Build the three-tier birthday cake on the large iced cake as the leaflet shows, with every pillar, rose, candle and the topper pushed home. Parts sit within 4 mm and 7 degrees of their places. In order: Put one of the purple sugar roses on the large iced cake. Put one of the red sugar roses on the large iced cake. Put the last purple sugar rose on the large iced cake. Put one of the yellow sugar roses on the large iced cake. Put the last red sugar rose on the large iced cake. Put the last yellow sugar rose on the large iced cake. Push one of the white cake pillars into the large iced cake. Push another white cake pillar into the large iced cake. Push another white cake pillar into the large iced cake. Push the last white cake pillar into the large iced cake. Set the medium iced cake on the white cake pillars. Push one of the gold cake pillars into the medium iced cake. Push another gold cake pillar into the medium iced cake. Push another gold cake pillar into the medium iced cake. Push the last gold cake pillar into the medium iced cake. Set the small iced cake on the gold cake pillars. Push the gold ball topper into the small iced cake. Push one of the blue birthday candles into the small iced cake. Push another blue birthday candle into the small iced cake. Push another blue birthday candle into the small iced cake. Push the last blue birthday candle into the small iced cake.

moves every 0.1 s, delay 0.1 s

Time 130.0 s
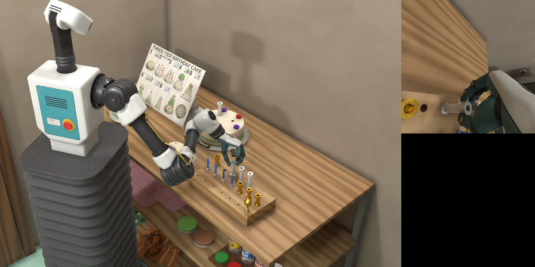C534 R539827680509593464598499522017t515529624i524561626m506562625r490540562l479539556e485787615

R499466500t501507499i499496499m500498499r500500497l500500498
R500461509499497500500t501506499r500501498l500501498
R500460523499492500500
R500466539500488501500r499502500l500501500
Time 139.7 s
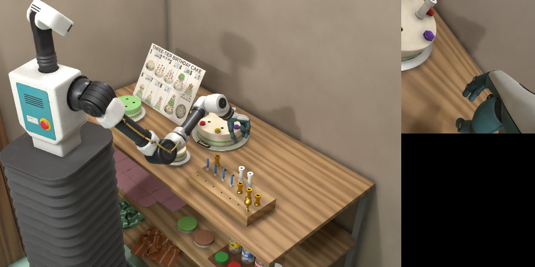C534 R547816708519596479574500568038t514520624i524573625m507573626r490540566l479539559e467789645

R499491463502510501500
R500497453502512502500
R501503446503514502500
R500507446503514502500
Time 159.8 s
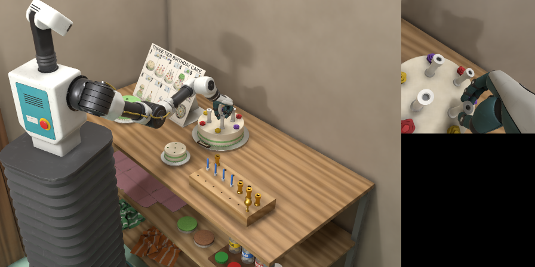C534 R529821758500600498584501554019t515529624i524562625m506564625r490541561l478540555e455773684

R499498499t501500500i500500501m500499500
R499497499t500498500i500502500m500502500
Rt500496500i500504500m500505500
Rt500496500i500505500
Ri500504500r500500501l500500501
Rt500498500i500503500r500500502l500500502
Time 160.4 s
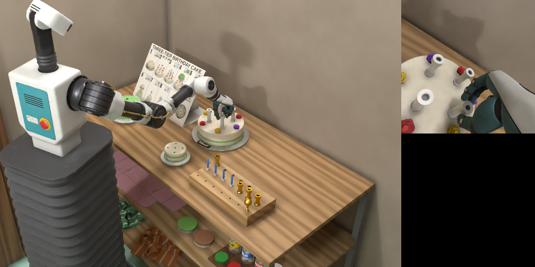C534 R529821758500600498584501554027t515525624i524566625m506569625r490541561l478540555e455773684

R498495500i500502500
R498491500i500502500r500500502l500500502
R498487500r500500502
R499485499m500501500
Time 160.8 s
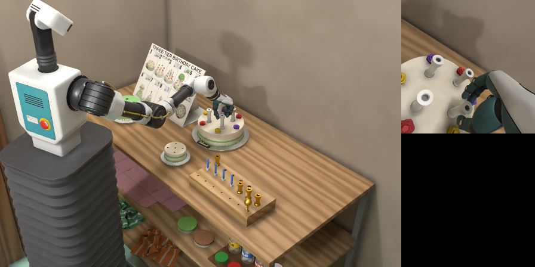C534 R529819758500600498584501554030t515524624i524569625m506569625r490541564l478540558e455773684

R499487499r500500502l500499501
hold
Rl501499501
hold
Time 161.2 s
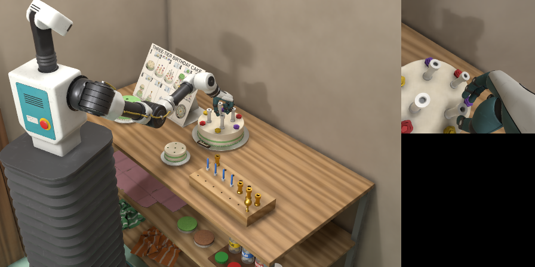C534 R529816758500600498584501554031t515524624i524569625m506570625r490541566l479539559e456773684

hold
Rt505501500i500505501m500501501
Rt528513498i501522500m500514504r500499504l500500502
Rt547534486i502551490m500539503r498509534l500499513
Rt545552469i502559478m499567487r493551553l492521540
Rt519560457i501542478m498562476r493594530l482564536
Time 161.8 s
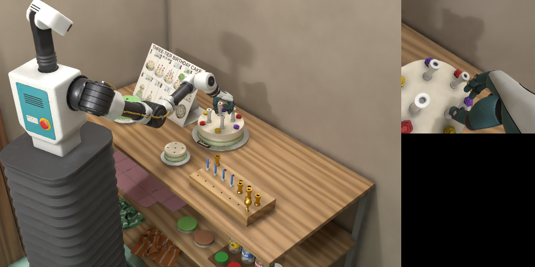C534 R529816758500600498584501554044t555546618i526609621m506599630r489542590l479538569e456773684

Rt494548463i500519485m498538476r495586499l478580509
Rt486527479i500508493m499515486r499548482l488558485
Rt491509494i500501499m500504495r500513491l498518489
Rt498501500i499484509m500491507r500499500l501505495
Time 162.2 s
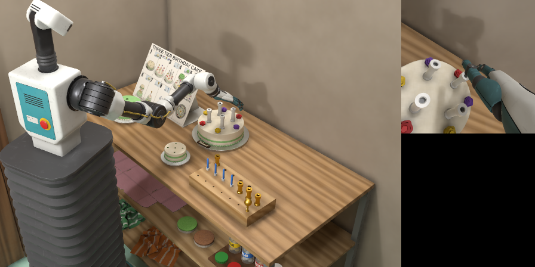C534 R529816758500600498584501554029t560602575i526640601m504651604r483638605l459618590e456773684

Rt503497502i497460512m500467516r501480509l502494504
Rt502496503i497452503m500447511r503458509l505475509
Rt503496503i498462494m500453499r503452499l507459505
Rt504496502i500482494m500471494r502464492l506462497
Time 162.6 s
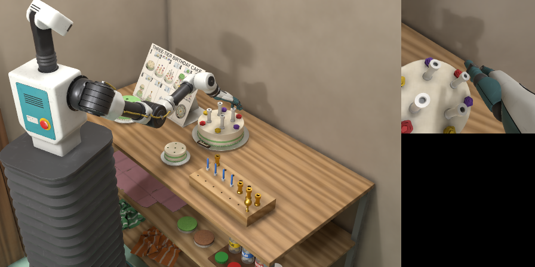C534 R529816758500600498584501554000t561599578i523592611m504605619r485604614l463600598e456773684

Ri500494496
Rt502498501i500498498m500493497l501493497
Rl501497498
R498495494500501499500
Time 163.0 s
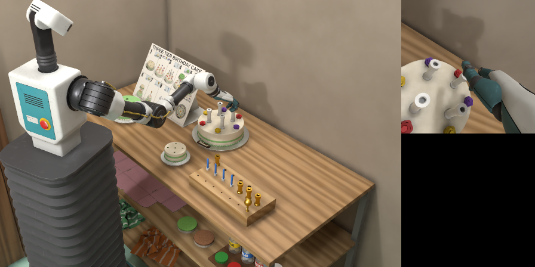C534 R529816758500600498584501554000t564596579i523581605m505586613r487579606l467571593e456773684

R496491485501503498500
R493490472501505496500
R490491460501507495500
R488492451501509494500
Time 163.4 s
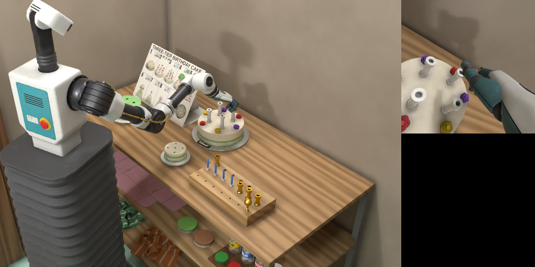C534 R528814752503600499586498551000t564595580i523581605m505584611r487579606l468569591e454779680

R488493446502510493500
R487495443502511492500
R487497443501511492500
R486497443501511493500
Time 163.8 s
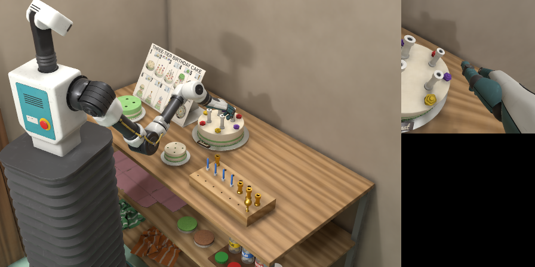C534 R524812732513599501591488539000t564595580i523581605m505584611r487579606l468569591e449793662

R486498443501511493500
R487498442501511493500
R487499442501512492500
R488500443501512492500
